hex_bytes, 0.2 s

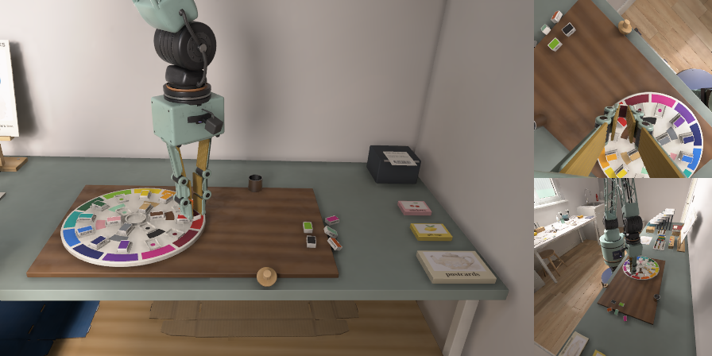R -137 486 825, 1 100 1, -76 1 -65, 18. Base. Camera 566, 2 45 89, 100 -5 0

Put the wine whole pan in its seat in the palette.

7EF8FD8108067FF638EDB800800800
